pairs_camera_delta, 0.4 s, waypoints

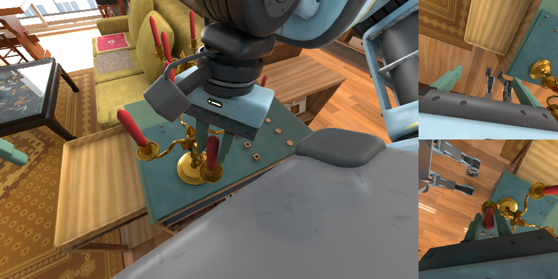R 5 18 263, -11 69 71, -89 -39 24, 29. L -369 56 235, 0 59 81, 85 -43 31, 110. Base. Head -32 54. Camera 529, 0 -59 -81

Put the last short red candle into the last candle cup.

R: position x=+0 y=-5 z=-7 rotation rx=-0.1 ry=+0.0 rz=+0.0 grip=+4 | base forward=+0 left=+0 turn_left=+0.0
